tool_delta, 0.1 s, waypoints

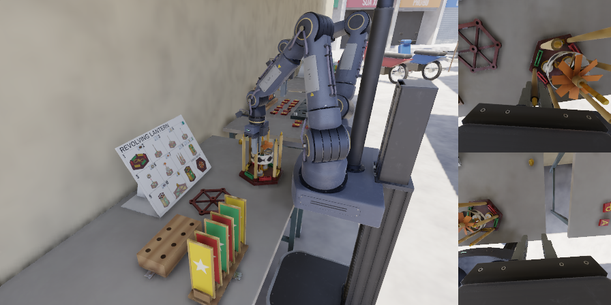R 274 312 1352, 0 100 0, 43 0 90, 28. L 105 473 1011, 0 100 0, 66 0 75, 13. Base. Camera 1460, -1 43 90, 100 2 0

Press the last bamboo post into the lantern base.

R500500500 L500500500500500499511 B501500500
